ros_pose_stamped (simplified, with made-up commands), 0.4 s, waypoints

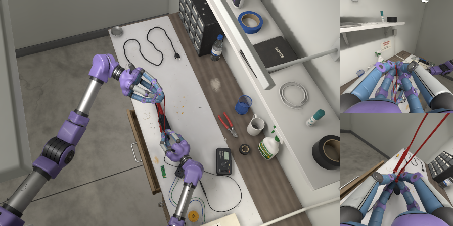R 741 -140 924, 62 74 -24, 70 -67 -25, 4, tips 0 -12 178, 14 4 178, 2 11 176, -10 -3 176. L 740 -104 1316, -17 -97 -19, -71 -1 70, 0, tips 0 8 179, 8 -3 179, -2 -12 181, -11 -1 180. Camera 178 -304 2380, 43 11 -90, 31 -95 3
right_pose: {position: {x: 0.7409, y: -0.1397, z: 0.9242}, orientation: {x: -0.753, y: -0.236, z: -0.517, w: 0.332}}
right_gripper: {position: 0.0038}
right_thumb: {thumb_x: 0.0000, thumb_y: -0.0123, thumb_z: 0.1784}
right_index: {index_x: 0.0141, index_y: 0.0036, index_z: 0.1780}
right_middle: {middle_x: 0.0016, middle_y: 0.0111, middle_z: 0.1756}
right_ring: {ring_x: -0.0096, ring_y: -0.0033, ring_z: 0.1760}
left_pose: {position: {x: 0.7396, y: -0.1045, z: 1.3164}, orientation: {x: 0.685, y: -0.351, z: 0.189, w: 0.609}}
left_gripper: {position: 0.0000}
left_thumb: {thumb_x: 0.0000, thumb_y: 0.0080, thumb_z: 0.1792}
left_index: {index_x: 0.0083, index_y: -0.0031, index_z: 0.1791}
left_middle: {middle_x: -0.0017, middle_y: -0.0116, middle_z: 0.1808}
left_ring: {ring_x: -0.0107, ring_y: -0.0012, ring_z: 0.1801}

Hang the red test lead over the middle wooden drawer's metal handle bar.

right_pose: {position: {x: 0.7385, y: -0.1412, z: 0.9149}, orientation: {x: -0.757, y: -0.239, z: -0.512, w: 0.327}}
right_gripper: {position: 0.0000}
right_thumb: {thumb_x: 0.0000, thumb_y: 0.0008, thumb_z: 0.1709}
right_index: {index_x: -0.0059, index_y: -0.0035, index_z: 0.1660}
right_middle: {middle_x: -0.0004, middle_y: -0.0014, middle_z: 0.1681}
right_ring: {ring_x: 0.0033, ring_y: 0.0016, ring_z: 0.1680}
left_pose: {position: {x: 0.7396, y: -0.1042, z: 1.3222}, orientation: {x: 0.681, y: -0.352, z: 0.194, w: 0.612}}
left_thumb: {thumb_x: 0.0000, thumb_y: -0.0079, thumb_z: 0.1691}
left_index: {index_x: -0.0137, index_y: -0.0004, index_z: 0.1641}
left_middle: {middle_x: 0.0000, middle_y: 0.0142, middle_z: 0.1644}
left_ring: {ring_x: 0.0137, ring_y: -0.0004, ring_z: 0.1642}
